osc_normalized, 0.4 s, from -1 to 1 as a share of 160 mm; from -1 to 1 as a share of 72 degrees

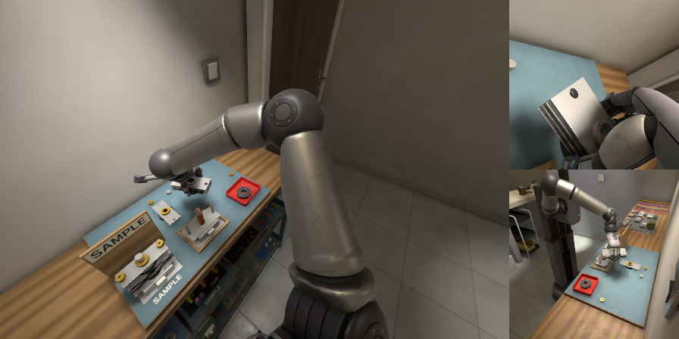R 554 -190 142, 0 0 -100, 71 -70 0, 49, tips 12 8 104, 18 70 106, 3 71 106, -11 66 103. Base. Camera 112 -59 584, 54 -51 -67, -69 -73 0

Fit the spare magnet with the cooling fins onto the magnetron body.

[-0.186, 0.065, 0.135, 0.001, -0.002, 0.303, 0.15, 0.003, -0.007, 0.000, 0.002, 0.006, -0.004, 0.000, 0.000, 0.000, 0.000, 0.000, 0.000, 0.000, 0.000, 0.000]
